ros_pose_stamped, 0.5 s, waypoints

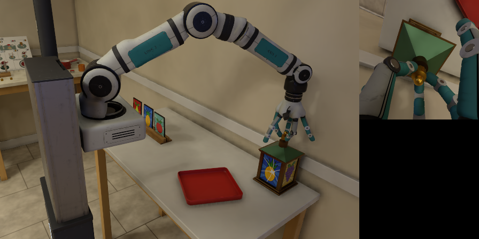R 693 -235 1082, 0 0 -100, 39 92 0, 20, tips 0 -18 146, 89 -29 145, 11 14 146, -11 15 146, -95 -31 143. Base. Camera -176 -884 1591, 47 78 -42, 87 -50 4
pose: {position: {x: 0.6927, y: -0.2350, z: 1.0820}, orientation: {x: 0.202, y: 0.979, z: 0.000, w: 0.002}}
gripper: {position: 0.0199}
thumb: {thumb_x: 0.0000, thumb_y: -0.0178, thumb_z: 0.1458}
index: {index_x: 0.0892, index_y: -0.0288, index_z: 0.1450}
middle: {middle_x: 0.0108, middle_y: 0.0144, middle_z: 0.1457}
ring: {ring_x: -0.0106, ring_y: 0.0147, ring_z: 0.1460}
little: {little_x: -0.0946, little_y: -0.0309, little_z: 0.1434}
base: {forward: 0.0000, left: 0.0000, turn_left: 0.000}

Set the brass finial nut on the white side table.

pose: {position: {x: 0.6604, y: -0.2510, z: 1.1020}, orientation: {x: 0.209, y: 0.978, z: 0.001, w: 0.002}}
gripper: {position: 0.0049}
thumb: {thumb_x: 0.0000, thumb_y: -0.0088, thumb_z: 0.1409}
index: {index_x: 0.0889, index_y: -0.0286, index_z: 0.1452}
middle: {middle_x: 0.0049, middle_y: 0.0091, middle_z: 0.1416}
ring: {ring_x: -0.0048, ring_y: 0.0071, ring_z: 0.1412}
little: {little_x: -0.0992, little_y: -0.0325, little_z: 0.1398}
base: {forward: -0.0002, left: 0.0001, turn_left: 0.000}
